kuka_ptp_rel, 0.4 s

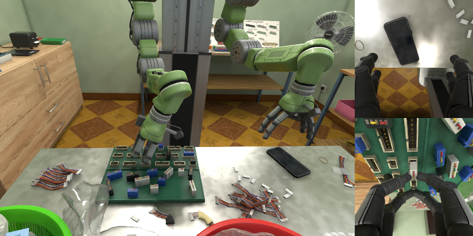R joints -15 8 25 74 98 144 130, 513 -183 61, 0 -41 -91, 100 0 0, 5, tips 18 -10 146, 18 11 146, -18 4 146, -18 -5 145. L joints 15 -22 80 50 129 136 -157, 467 302 117, 0 0 -100, 0 -100 0, 126, tips 18 74 147, 18 -74 147, -18 -74 147, -18 74 147. Torso joints 694. Base. Camera 998 -104 490, -85 6 -51, 5 100 4

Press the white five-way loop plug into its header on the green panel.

R: PTP_REL {A1 0.29, A2 0.34, A3 -0.65, A4 -0.19, A5 0.62, A6 -0.01, A7 0.97}
R: GRIP(0.0)
